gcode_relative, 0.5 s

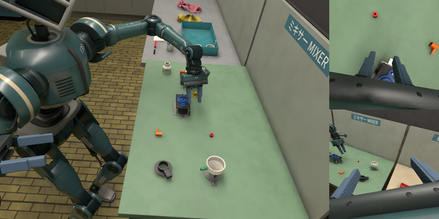R 305 -334 357, 79 61 -7, 58 -70 42, 110. L 508 275 110, 24 -33 -91, -81 -59 0, 38. Base. Camera 648 -553 775, -24 71 -66, 93 36 5

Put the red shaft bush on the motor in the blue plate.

T2 G91 G1 X75.9 Y-57.3 Z-25.8 A-0.2 B-0.3 C33.4 S31.7
